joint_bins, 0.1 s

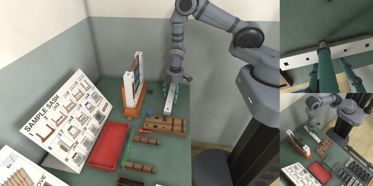R joints 57 -44 59 126 1 -5 -34, 417 -198 788, 0 0 -100, 38 -93 0, 79. Torso joints 823. Base. Camera 478 600 1468, 14 -76 -64, -99 -15 -3

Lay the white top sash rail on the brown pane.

128 128 128 128 128 128 128 157 128 128 128 128
